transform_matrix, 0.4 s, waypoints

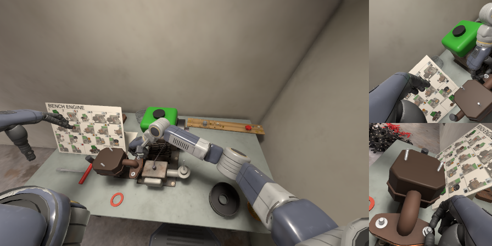R 386 257 107, -24 6 -97, 25 97 0, 2, tips 17 34 105, 19 59 107, 7 43 71, -10 40 64, -21 40 58. L 298 435 362, 0 0 -100, -99 17 0, 96, tips 15 12 123, 21 -106 124, 4 -106 125, -13 -107 122, -28 -104 102. Base. Head 5 47. Camera 112 9 674, 68 5 -73, 8 -100 0
right matrix: -0.937 0.254 -0.242 0.386 0.246 0.967 0.060 0.257 0.249 -0.003 -0.969 0.107; gripper: 0.002; thumb: 0.017 0.034 0.105; index: 0.019 0.059 0.107; middle: 0.007 0.043 0.071; ring: -0.010 0.040 0.064; little: -0.021 0.040 0.058
left matrix: -0.172 -0.985 -0.003 0.298 -0.985 0.172 -0.001 0.435 0.001 0.003 -1.000 0.362; gripper: 0.096; thumb: 0.015 0.012 0.123; index: 0.021 -0.106 0.124; middle: 0.004 -0.106 0.125; ring: -0.013 -0.107 0.122; little: -0.028 -0.104 0.102
base: 0.000 0.000 0.000
head: 0.081 0.821

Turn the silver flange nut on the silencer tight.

right matrix: -0.576 0.803 -0.154 0.384 0.776 0.596 0.206 0.257 0.257 -0.001 -0.966 0.106; gripper: 0.000; thumb: 0.018 0.039 0.104; index: 0.020 0.053 0.105; middle: 0.007 0.043 0.067; ring: -0.010 0.040 0.060; little: -0.021 0.040 0.055
left matrix: -0.172 -0.985 -0.002 0.298 -0.985 0.172 -0.002 0.434 0.002 0.002 -1.000 0.362
